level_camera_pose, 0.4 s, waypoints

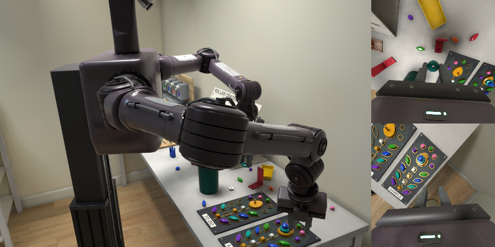R 272 540 668, 10 96 25, 93 0 -37, 28. L 204 547 1063, 0 100 0, 58 0 -82, 29. Base. Camera 1460, -2 33 94, 100 5 0
R568635417510596525593500463028 L551637516500600500558500418029 B500500500

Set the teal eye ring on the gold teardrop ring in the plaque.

L553645487500600500560500420000
